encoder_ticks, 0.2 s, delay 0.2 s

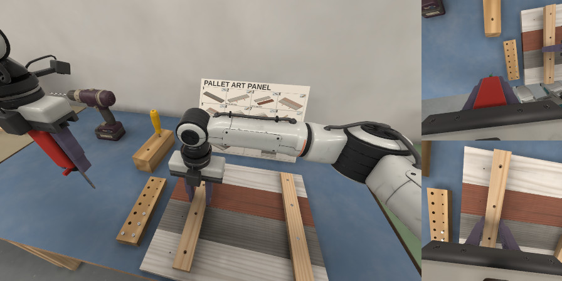R joints 82 7 -88 88 82 -91 -88, 428 31 62, 0 0 -100, -20 -98 0, 39. L joints 123 63 -110 107 -73 95 30, 424 322 218, 1 0 -100, -21 -98 0, 42. Torso joints 317. Base. Head 0 40. Camera 155 0 516, 77 0 -64, 0 -100 0
2980,2130,1051,3045,2980,1011,1045,39,3449,2762,799,3261,1213,3126,2389,42,317,0,0,2048,2047,2503

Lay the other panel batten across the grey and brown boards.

2972,2085,1046,2985,2970,1020,1032,29,3450,2762,800,3261,1214,3128,2389,32,317,0,0,2048,2047,2503
